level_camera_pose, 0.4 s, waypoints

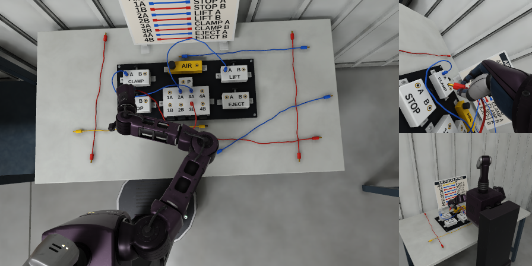R -271 1062 267, 14 94 31, -42 -22 88, 3, tips 13 27 104, 14 49 106, 6 38 53, -8 36 47, -19 35 42. Base. Camera 2113, -1 99 11, 100 1 0
R432766317514594531458478588003t500500500i500500500m500500500r500500500l500500500 B500500500

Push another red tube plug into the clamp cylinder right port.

R437768342544574550431493572000t503524490i504476488
